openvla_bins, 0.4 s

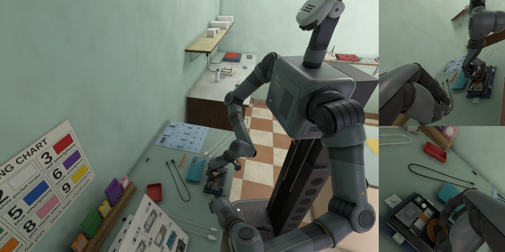R 137 266 1035, 5 82 56, -98 -6 18, 1, tips 17 33 108, 25 57 109, 6 45 63, -14 43 56. L 119 317 749, -7 47 88, 40 82 -40, 0, tips 16 -41 123, 24 -52 125, 6 -51 124, -13 -52 121. Base. Camera 1687, -3 -80 -60

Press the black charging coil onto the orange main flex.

128 131 130 127 128 129 1 128 128 128 128 128 128 128 128 128 128 128 128 128 128 128 128 128 128 0 128 128 128 128 128 128 128 128 128 128 128 128 128 128 128
